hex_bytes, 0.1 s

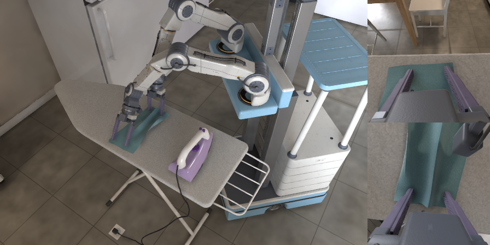R -177 1140 1096, -12 98 -19, -86 -1 50, 62. L -334 1140 907, -33 74 -59, -87 0 49, 64. Camera 2035, -2 75 66, 100 3 0

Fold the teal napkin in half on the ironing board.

8007F1800800800800259800800800800800800335
